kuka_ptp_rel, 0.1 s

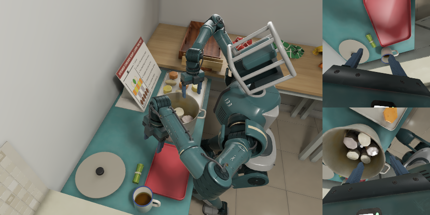R joints 132 33 -102 121 -47 76 133, 292 -57 227, -11 15 -98, -79 -61 -1, 75. L joints 142 58 -121 114 109 -97 103, 396 300 236, 10 15 -98, -81 58 1, 74. Torso joints 261. Base. Camera 252 782 985, 16 -67 -73, -97 -26 3

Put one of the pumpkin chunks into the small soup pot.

R: PTP_REL {A1 1.19, A2 4.27, A3 -1.47, A4 2.36, A5 -0.30, A6 1.11, A7 -1.75}
L: PTP_REL {A1 0.04, A2 0.00, A3 0.03, A4 -0.07, A5 0.04, A6 -0.07, A7 -0.06}
